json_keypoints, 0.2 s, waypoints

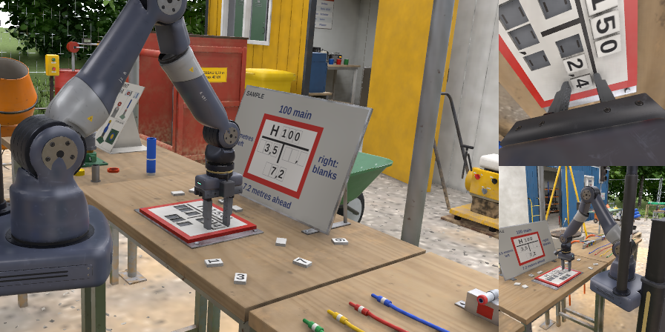R 443 136 27, 0 0 -100, 95 30 0, 45. Base. Camera 69 -1060 486, 34 91 -24, 94 -34 6
{"arm": {"points": [442.6, 135.9, 147.1, 411.7, 125.8, 27.1, 473.4, 145.2, 27.1]}, "base": [0.0, 0.0, 0.000]}

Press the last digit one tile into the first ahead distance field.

{"arm": {"points": [442.7, 135.9, 147.5, 411.9, 125.9, 27.5, 473.6, 145.3, 27.4]}, "base": [-0.1, 0.0, 0.000]}
